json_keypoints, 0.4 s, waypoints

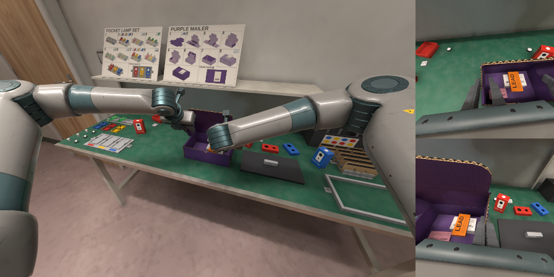R 679 15 111, 79 -12 -60, -17 -98 -3, 2. L 694 216 142, 65 -6 -76, -5 -100 3, 26. Base. Camera 142 19 492, 81 16 -57, 19 -98 0
{"right": {"points": [583.6, 28.9, 182.5, 680.7, 25.9, 111.2, 676.9, 4.0, 110.5]}, "left": {"points": [616.0, 223.5, 233.3, 692.3, 193.5, 142.8, 694.8, 239.0, 141.3]}, "base": [0.0, 0.0, 0.000]}

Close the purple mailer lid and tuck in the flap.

{"right": {"points": [583.6, 29.0, 183.9, 680.4, 24.7, 112.3, 677.0, 4.9, 111.7]}, "left": {"points": [579.0, 230.3, 323.5, 639.5, 198.8, 221.6, 650.4, 246.9, 225.3]}, "base": [-0.1, 0.1, 0.000]}
